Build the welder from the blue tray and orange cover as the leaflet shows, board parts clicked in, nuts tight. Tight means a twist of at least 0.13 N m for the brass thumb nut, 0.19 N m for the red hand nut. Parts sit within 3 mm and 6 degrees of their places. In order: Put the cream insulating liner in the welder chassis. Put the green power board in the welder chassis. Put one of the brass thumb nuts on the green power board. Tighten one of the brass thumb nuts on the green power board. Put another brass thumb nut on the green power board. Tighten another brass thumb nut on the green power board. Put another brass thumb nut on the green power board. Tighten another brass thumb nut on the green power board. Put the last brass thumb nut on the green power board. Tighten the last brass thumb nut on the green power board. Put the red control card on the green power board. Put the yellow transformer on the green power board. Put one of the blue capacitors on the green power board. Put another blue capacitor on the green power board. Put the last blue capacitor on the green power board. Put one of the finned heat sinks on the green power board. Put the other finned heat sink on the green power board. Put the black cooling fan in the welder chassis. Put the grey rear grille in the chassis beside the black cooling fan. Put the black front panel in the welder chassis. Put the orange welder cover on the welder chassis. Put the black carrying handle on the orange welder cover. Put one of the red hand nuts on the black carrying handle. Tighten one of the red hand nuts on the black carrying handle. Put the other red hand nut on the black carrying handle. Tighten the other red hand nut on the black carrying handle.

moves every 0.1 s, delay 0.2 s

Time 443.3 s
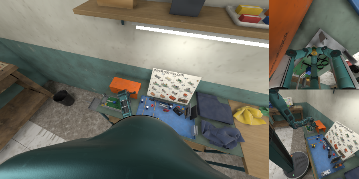C558 R474707345490599495489494401017t500484651i514508652m484509652e496646267

R500500499501518500500t500508496i489494494m512493494
R500500499500532500500t500504498i494497497m507496497
R500500499500523500500t500501500i499499499m502499499
R499499499502504499500t500498501i501501500m499500500
R500500500502482499500t500498500i501501500m499501500
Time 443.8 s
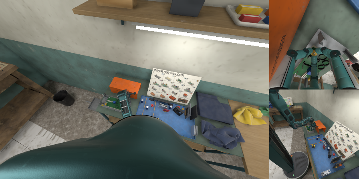C558 R474707344489599496473493404014t500486651i512507651m485509652e495646266

R500500500501469499500t500499500m501499499
R500500500502477500500t500504499i495497498m506497498
R500500500502495501500t500508497i490494496m511494495
R501500499501518500500t500509496i489494494m512493494
R500500499500532500500t500505498i494497497m507496497
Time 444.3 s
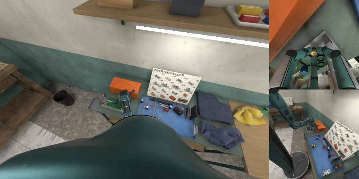C558 R474707345491599495502495400015t500485652i513507651m485509652e496646267

R500500499500523500500t500501500i499499499m502499499
R499499499502505499500t500498500i501501500m499500500
R500499499502483499500t500497500i502501500m499501500
R500500500501469499500t500500501i500500501m501499499
R501500500502477500500t500505499i495497498m506497498
